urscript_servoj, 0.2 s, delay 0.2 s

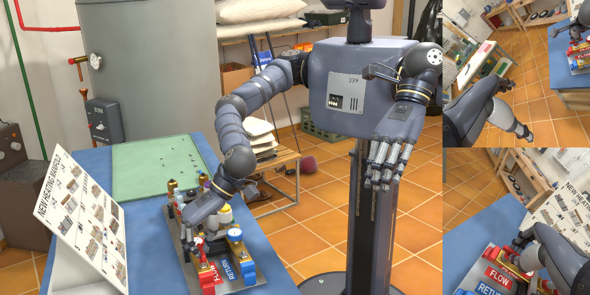R joints 79 1 -86 51 39 -77 81, 720 -19 107, 7 -3 -100, 91 -42 7, 4, tips 14 36 124, 23 56 125, 5 55 125, -10 43 56, -22 42 51. L joints 81 68 -55 119 72 -90 46, 500 300 307, 0 0 -100, -100 0 0, 96, tips 15 12 123, 21 -106 124, 4 -106 125, -13 -107 122, -28 -104 102. Torso joints 739. Base. Camera 1231 609 682, -64 -67 -38, -70 71 -8
servoj([1.3836, 0.0159, -1.5039, 0.8979, 0.6753, -1.3501, 1.4189]) # right
rq_move(244) # right
set_thumb([0.014, 0.036, 0.124]) # right
set_index([0.023, 0.056, 0.125]) # right
set_middle([0.005, 0.055, 0.125]) # right
set_ring([-0.010, 0.043, 0.056]) # right
set_little([-0.022, 0.042, 0.051]) # right
servoj([1.4100, 1.1849, -0.9557, 2.0784, 1.2561, -1.5747, 0.8029]) # left
rq_move(0) # left
set_thumb([0.015, 0.012, 0.123]) # left
set_index([0.021, -0.106, 0.124]) # left
set_middle([0.004, -0.106, 0.125]) # left
set_ring([-0.013, -0.107, 0.122]) # left
set_little([-0.028, -0.104, 0.102]) # left
set_torso([0.739])
set_base([0.000, 0.000, 0.0000])

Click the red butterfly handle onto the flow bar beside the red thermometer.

servoj([1.3660, 0.0111, -1.5080, 0.8872, 0.6621, -1.3363, 1.4268]) # right
rq_move(255) # right
set_thumb([0.015, 0.050, 0.119]) # right
set_index([0.023, 0.049, 0.123]) # right
set_middle([0.006, 0.047, 0.122]) # right
set_ring([-0.010, 0.043, 0.055]) # right
set_base([0.000, 0.000, -0.0003])
